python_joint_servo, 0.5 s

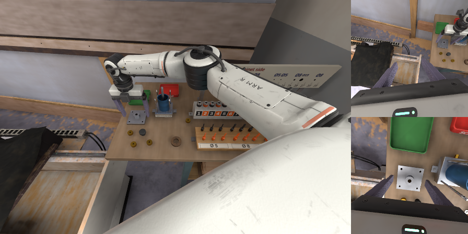R joints 90 -1 -105 44 -80 80 71, 589 -31 34, 0 0 -100, -46 -89 0, 112. L joints 105 71 -65 118 -86 98 38, 450 310 325, 49 -9 -87, -17 -99 1, 85. Torso joints 345. Base. Head -26 50. Camera 139 -34 489, 57 -29 -77, -45 -90 0
right.servo_j([1.566, -0.011, -1.827, 0.760, -1.391, 1.392, 1.232])
right.gripper.move(0.112)
left.servo_j([1.825, 1.243, -1.135, 2.054, -1.496, 1.709, 0.661])
left.gripper.move(0.085)
torso.move(0.345)
base.move(0.000, 0.000, 0.000)
head.move(-0.462, 0.874)

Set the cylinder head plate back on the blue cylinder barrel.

right.servo_j([1.530, -0.021, -1.838, 0.737, -1.404, 1.361, 1.223])
